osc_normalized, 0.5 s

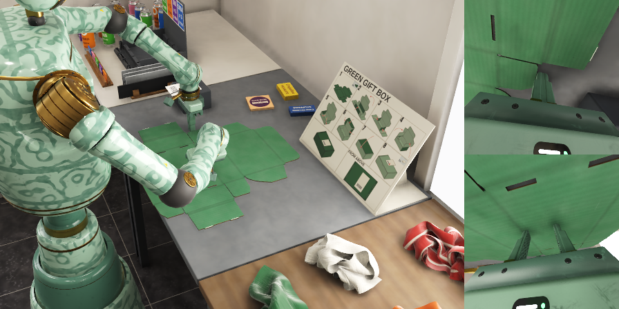R 429 11 838, 1 53 -85, -100 1 0, 48. L 492 246 832, 0 -1 -100, 0 100 -1, 0. Base. Camera -76 -1302 1903, 34 73 -59, 90 -43 -1

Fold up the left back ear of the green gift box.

[0.000, 0.000, 0.000, 0.000, 0.000, 0.000, 0.12, 0.006, -0.020, 0.143, -0.278, 0.004, 0.000, 1.00, 0.000, 0.000, 0.000]
